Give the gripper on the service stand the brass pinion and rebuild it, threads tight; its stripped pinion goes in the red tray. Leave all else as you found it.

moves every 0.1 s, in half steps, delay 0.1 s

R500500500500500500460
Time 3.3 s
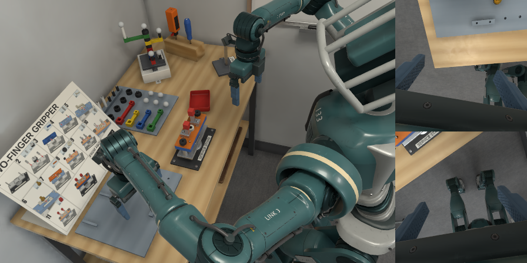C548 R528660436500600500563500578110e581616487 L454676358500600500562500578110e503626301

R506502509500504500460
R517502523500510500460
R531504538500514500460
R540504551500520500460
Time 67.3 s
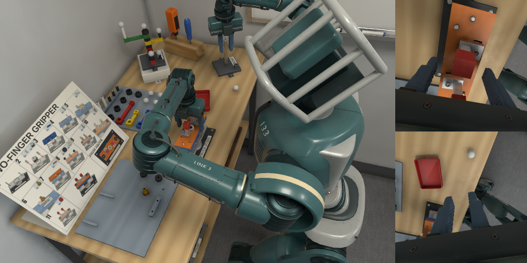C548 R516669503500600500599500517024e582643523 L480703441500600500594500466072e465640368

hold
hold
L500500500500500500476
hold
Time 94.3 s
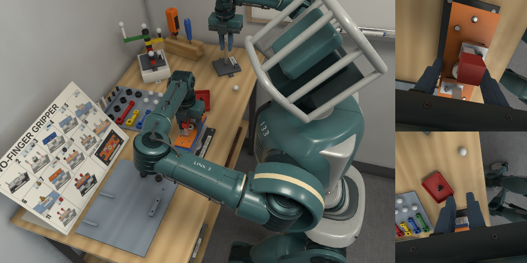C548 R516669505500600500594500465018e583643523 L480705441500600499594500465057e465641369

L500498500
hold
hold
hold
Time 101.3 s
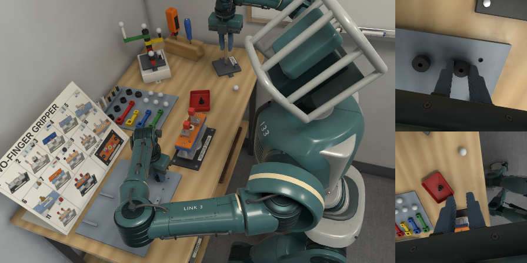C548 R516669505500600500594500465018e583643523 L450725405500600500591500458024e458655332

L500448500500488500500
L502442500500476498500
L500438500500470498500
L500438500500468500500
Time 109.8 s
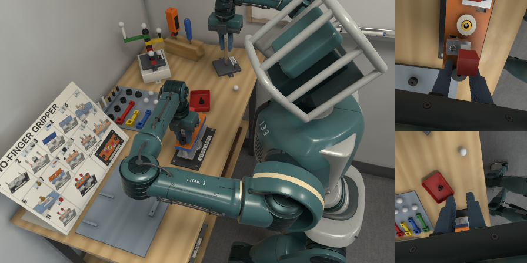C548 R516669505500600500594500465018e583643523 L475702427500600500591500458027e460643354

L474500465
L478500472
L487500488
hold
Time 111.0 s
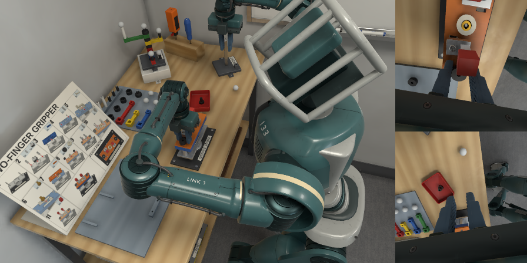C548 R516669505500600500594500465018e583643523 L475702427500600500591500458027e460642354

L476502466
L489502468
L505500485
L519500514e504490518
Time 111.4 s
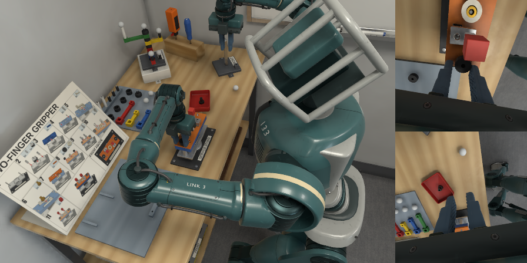C548 R516669504500600500594500465018e583643523 L473702423501600500591499458027e459643349

L524500536
L513500532
L493500514
L481500486
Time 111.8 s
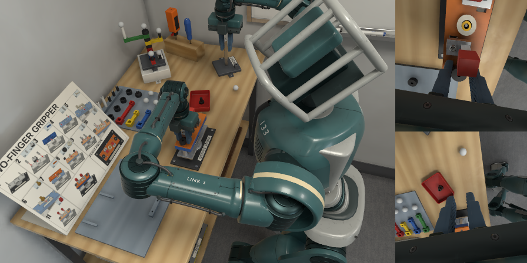C548 R516669505500600500594500465018e583642523 L475702427500600500591500458027e460642354

L478500464
L487500468
L505500485
L521500514
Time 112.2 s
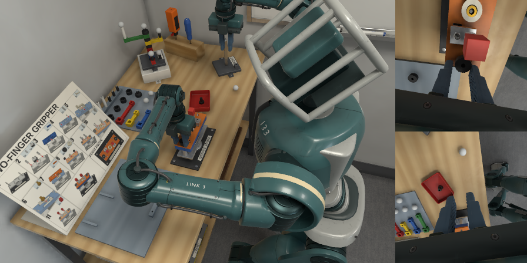C548 R516669504500600500594500465018e583642523 L472702423501600500591499458027e459643349

L524500536
L511500532
L495500513
L481500486
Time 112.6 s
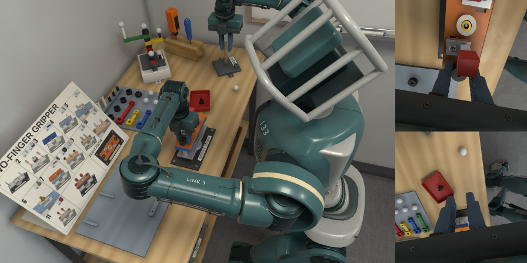C548 R516669505500600500594500465018e583642523 L475702427500600500591500458027e460643354

L476500466e496492464
L489500468e497492468
L507500484
L519500514
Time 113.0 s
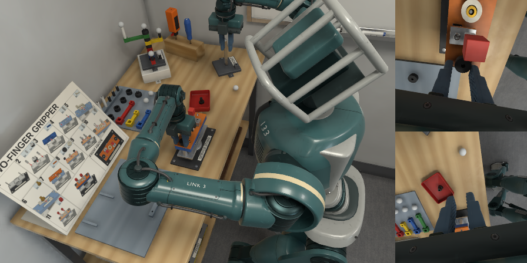C548 R516669504500600500594500465018e583643523 L473702423501600500591499458027e460642349

L524500536
L513500532
L495500515
L481500486
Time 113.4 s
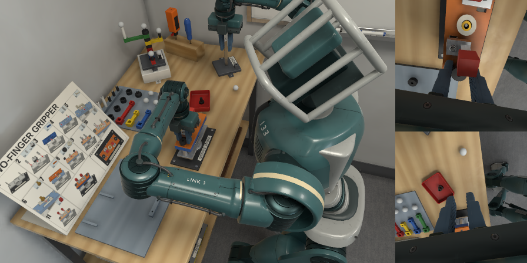C548 R516669505500600500594500465018e583643523 L475702427500600500591500458027e460642354

L476502464
L489502468
L507502484
L519500514
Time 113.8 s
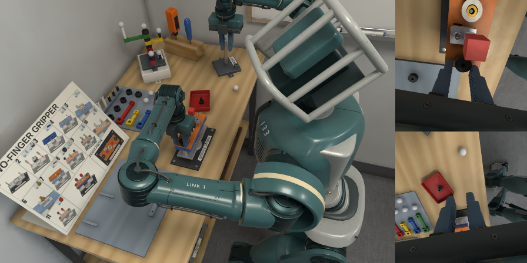C548 R516669504500600500594500465018e583643523 L473702423501600500591499458027e459643349

L524500536e509490541
L511500534e508492535
L496500517e502504518
L489500506e499506504
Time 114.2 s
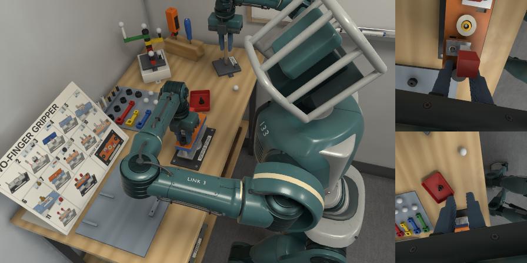C548 R516669505500600500594500465018e583643523 L475702427500600500591500458027e460642354

Le500500502
hold
hold
L492500502
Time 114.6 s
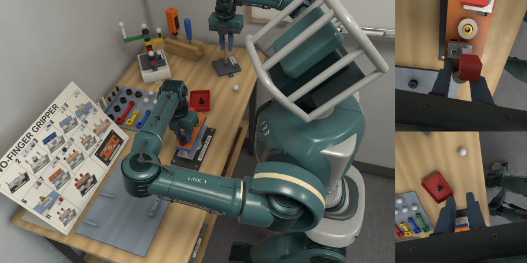C548 R517669504500600500594500465018e583643523 L475702428501600499590499457028e460642355

L491500498
L484500481
L476500464
L487500466
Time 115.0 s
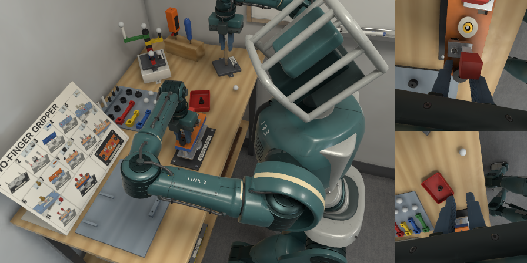C548 R517669505500600499594500465018e583643523 L474702427501600500590499457028e460643353

L505500485
L519500514
L524500536
L513500532
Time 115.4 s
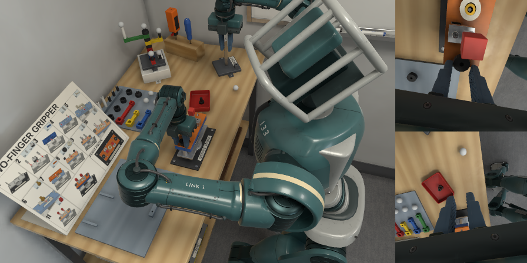C548 R516669504500600500594500465018e583643523 L473702424500600500591500458028e459642350

L493500514
L481500486
L478500466
L489500468
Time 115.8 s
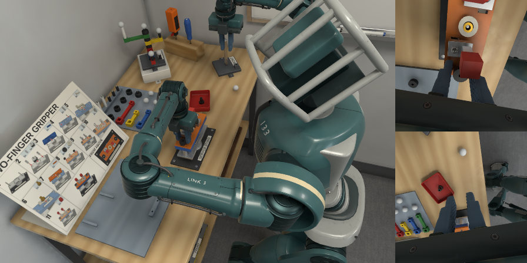C548 R517669505500600500594500465018e583643523 L474702426501600500590499457028e460643353

L505500485e499492488
L519500514e504492518
L524500536e508492539
L513500532e508498535
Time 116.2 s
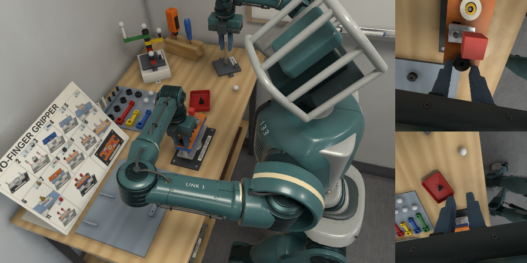C548 R516669504500600500594500465018e583642523 L473702424500600500591500458028e460642350

L495500515
L481500488
L478500464
L487500466
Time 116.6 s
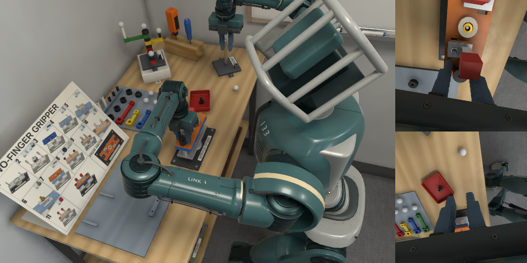C548 R517669505500600499594500465018e583643523 L474702427501600500590499457028e460642353

L504502483
L519502512
L524500536
L513500534
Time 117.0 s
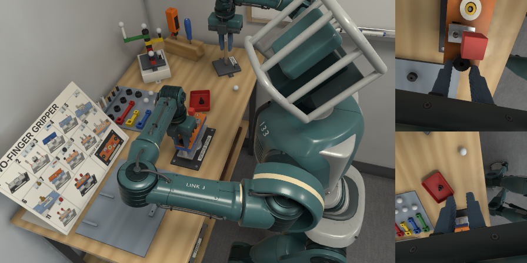C548 R516669504500600500594500465018e583643523 L473702423500600500591500458028e460642350

L496500517
L481500488
L478500466
L489502466
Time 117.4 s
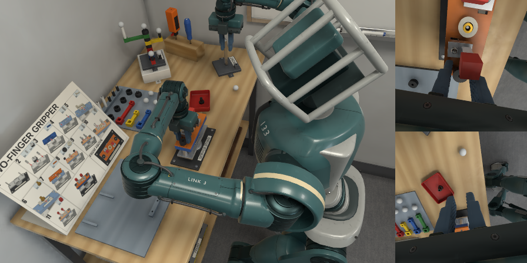C548 R517669505500600500594500465018e583643523 L474702427501600500590499457028e460643353

L504502481
L519500512e504490520
L524500534
L513500534
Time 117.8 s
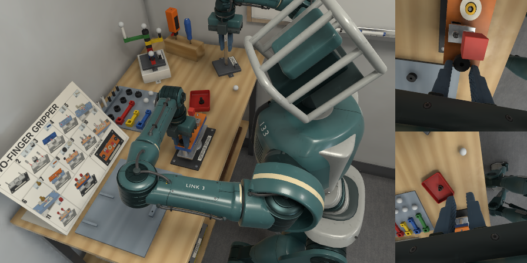C548 R516669504500600500594500465018e583643523 L473703423500600500591500458028e460643350

L496500519
L489500496
L493500479
L494500481
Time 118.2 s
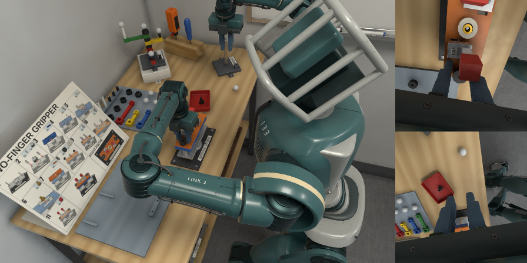C548 R517669505500600500594500465018e583643523 L475702427501600500590499457027e460643354

hold
hold
L500500500498500500489
L500500500
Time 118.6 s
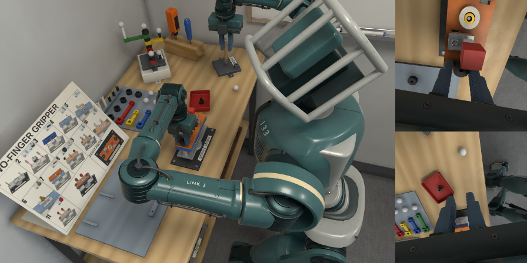C548 R516669505500600500594500465018e583643523 L474702425500600500591500458027e460643352

L500500500500500500500
hold
L500500500500502500500
L500500500500518500500
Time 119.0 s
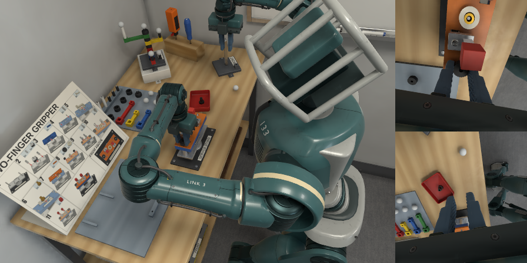C548 R516669505500600500594500465018e583643523 L474702425500600499591499458023e460643352

L500500500500534500500
L500500500500538500500
L500500500500534500500
L500500500500520500500
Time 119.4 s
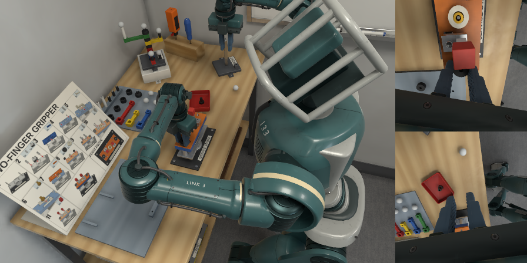C548 R516669505500600500594500465018e583643523 L474702425500600499579500439023e460644352

L500500500500508500500
hold
hold
L500500500500502500510
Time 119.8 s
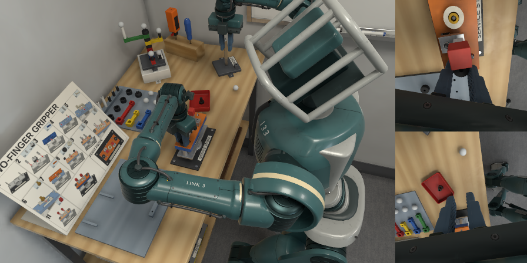C548 R516669505500600500594500465018e583643523 L474702425500600499576500435023e460644352

L500500500500502500507
hold
hold
L500492500
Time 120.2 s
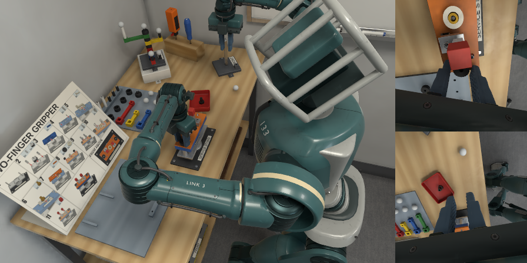C548 R516669505500600500594500465018e583643523 L474702425500600499575500434030e460644352

L500474500e504480499
L487464495500498500500
L466466487500494500500
L444478477500488500500
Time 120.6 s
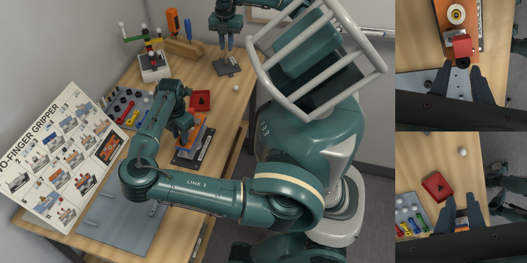C548 R516669505500600500594500465018e583643523 L472697424500600499576500435030e460641351

L424494471500484500500
L413506467500484500508
L410510464500484500500
L415510465500484500500e498504472
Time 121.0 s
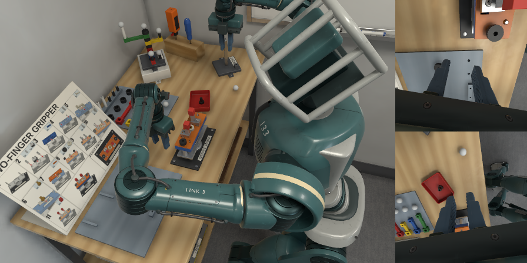C548 R516669505500600500594500465018e583643523 L455696418500600500583499444039e459642344

L420510468500484500500
L433518473500486502500
L453536479498488502500
L471546490498490500500
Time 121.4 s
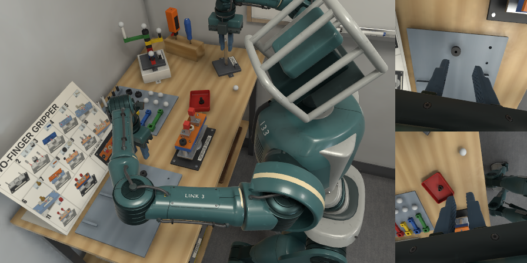C548 R516669505500600500594500465018e583643523 L439700411500600500589499454038e459644339

L489546496500494500500
L498542498
L500534500
L500524500
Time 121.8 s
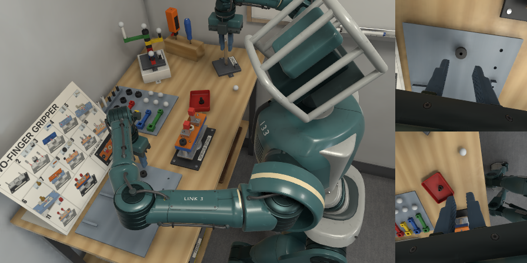C548 R516669505500600500594500465018e583643523 L436709410501600499590499457038e458649339

hold
hold
hold
L500514502
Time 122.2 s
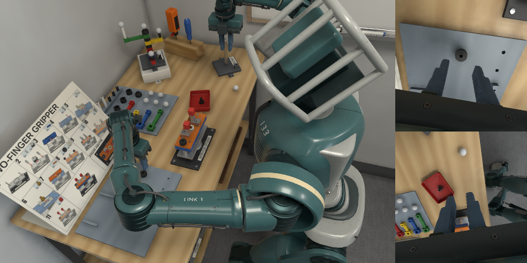C548 R516669505500600500594500465018e583643523 L436711410500600499590499457038e458651339

L500530500
L500538500e499512504
L500540500
L502538500
